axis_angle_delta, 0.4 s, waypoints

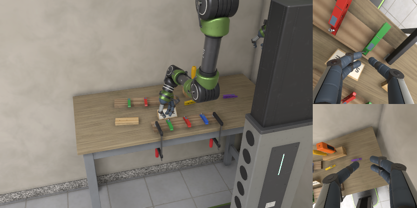R 508 -272 361, 50 -5 -87, -21 -98 -6, 25, tips 0 -22 145, 12 20 146, -12 21 146. L 417 298 63, 2 -2 -100, -50 87 -3, 15, tips 0 17 146, 12 -15 147, -12 -16 147. Base. Camera -956 724 1038, 82 -22 -53, -27 -96 -1

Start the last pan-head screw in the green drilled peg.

right position: 0.0 0.0 0.0; gripper: 2.5; thumb: 0.0 0.0 0.0; index: 0.0 -0.1 0.0; middle: 0.0 0.0 0.0
left position: 1.0 -1.6 1.5; rotation: 0.03 0.01 -1.00 25.2; gripper: 1.5; thumb: 0.0 0.0 0.0; index: 0.0 0.0 0.0; middle: 0.0 0.0 0.0
base: 0.0 0.0 0.0
